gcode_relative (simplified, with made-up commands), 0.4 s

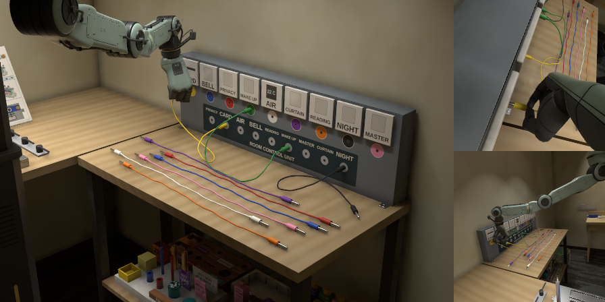R 728 417 940, 21 54 -82, -15 -81 -57, 0, tips 21 45 129, 25 64 131, 8 54 76, -13 52 67. Camera -502 -1263 1620, 60 70 -39, 76 -66 0

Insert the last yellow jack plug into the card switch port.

G91 G1 X16.4 Y1.2 Z1.6 A0.0 B-5.3 C0.7 S0.6
M100 (thumb) 0.9 6.0 -3.2
M100 (index) 1.9 -6.5 -4.4
